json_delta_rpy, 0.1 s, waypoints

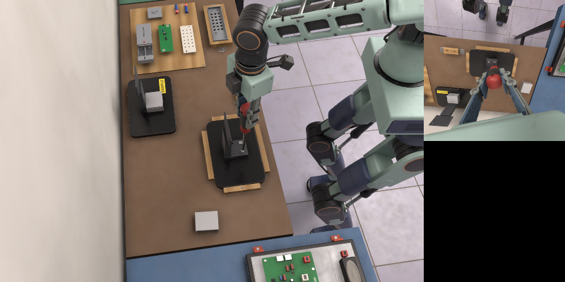R 439 149 1000, -1 -1 -100, -50 87 0, 31. Base. Camera 497 722 1809, 3 -52 -85, -100 -2 -2

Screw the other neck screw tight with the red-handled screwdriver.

{"arm": {"position": {"x": 0.2, "y": 0.0, "z": 1.7}, "rotation": {"roll": 0.0, "pitch": 0.0, "yaw": 22.5}, "grip": 0.00}, "base": {"forward": -0.7, "left": 0.1, "turn_left": 0.0}}
